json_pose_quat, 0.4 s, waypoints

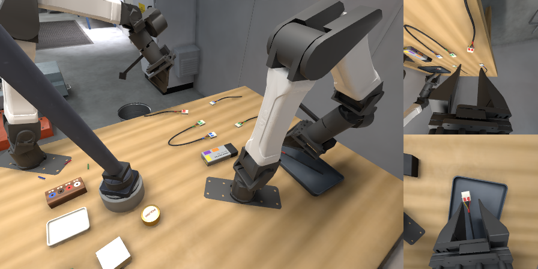R 250 -425 47, 27 30 -92, 84 -54 6, 33. L 385 -3 110, 8 -58 -81, 99 14 0, 40. Camera -273 -209 464, 76 7 -64, 13 -99 6
{"right": {"position": [0.250, -0.425, 0.047], "rotation": [0.070, -0.856, -0.474, -0.194], "gripper": 0.033}, "left": {"position": [0.385, -0.003, 0.110], "rotation": [0.231, 0.624, 0.718, -0.203], "gripper": 0.040}}

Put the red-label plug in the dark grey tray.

{"right": {"position": [0.250, -0.426, 0.100], "rotation": [0.034, -0.864, -0.481, -0.144]}, "left": {"rotation": [0.231, 0.624, 0.718, -0.204]}}
